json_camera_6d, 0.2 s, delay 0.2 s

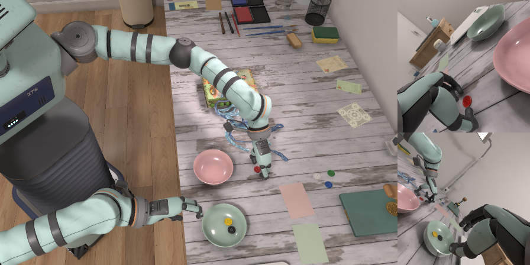R -25 193 764, 48 46 74, 87 -37 -33, 35, tips 12 16 104, 17 63 105, 3 63 105. L 176 111 966, 0 58 81, -37 -76 54, 19, tips 14 -17 91, 14 -61 91, 5 -37 62. Camera 851, 0 -58 -81
{"right": {"position": [-0.025, 0.193, 0.764], "rotation": [-0.121, -0.806, 0.579, 0.867, -0.370, -0.334], "gripper": 0.035, "thumb": [0.012, 0.016, 0.104], "index": [0.017, 0.063, 0.105], "middle": [0.003, 0.063, 0.105]}, "left": {"position": [0.176, 0.111, 0.966], "rotation": [-0.930, 0.300, -0.213, -0.368, -0.757, 0.540], "gripper": 0.019, "thumb": [0.014, -0.017, 0.091], "index": [0.014, -0.061, 0.091], "middle": [0.005, -0.037, 0.062]}}

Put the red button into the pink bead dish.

{"right": {"position": [-0.025, 0.193, 0.764], "rotation": [-0.121, -0.806, 0.579, 0.867, -0.370, -0.334], "gripper": 0.035, "thumb": [0.012, 0.015, 0.104], "index": [0.017, 0.063, 0.105], "middle": [0.003, 0.063, 0.105]}, "left": {"position": [0.175, 0.114, 0.970], "rotation": [-0.933, 0.295, -0.208, -0.361, -0.763, 0.536], "gripper": 0.019, "thumb": [0.014, -0.018, 0.090], "index": [0.014, -0.060, 0.091], "middle": [0.005, -0.037, 0.062]}}
